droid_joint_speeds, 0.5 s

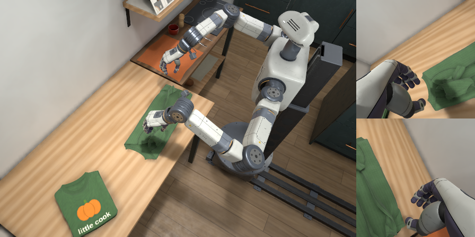R joints 106 -5 -87 69 -101 71 -133, 569 193 997, -2 -1 -100, 86 52 -2, 31, tips 15 24 125, 21 70 126, 4 70 125, -13 70 122, -28 73 109. L joints 91 88 -65 94 87 -81 7, 485 544 1015, -2 1 -100, -100 -4 2, 31, tips 15 -24 124, 21 -70 125, 4 -70 125, -12 -70 121, -28 -72 109. Torso joints 560. Base. Camera 252 1053 1917, 15 -54 -83, -93 -37 7

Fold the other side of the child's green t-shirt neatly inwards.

[0.01, 0.00, 0.00, -0.01, -0.01, -0.02, -0.03, 0.67, 0.000, 0.000, 0.000, 0.000, 0.000, 0.000, 0.000, 0.000, 0.000, 0.000, 0.000, 0.000, 0.000, 0.000, 0.000, 0.01, 0.04, 0.02, 0.03, 0.02, 0.02, 0.01, 0.68, 0.000, 0.000, 0.000, 0.000, 0.000, 0.000, 0.000, 0.000, 0.000, 0.000, 0.000, 0.000, 0.000, 0.000, 0.000, 0.000, 0.000, 0.000, 0.000]
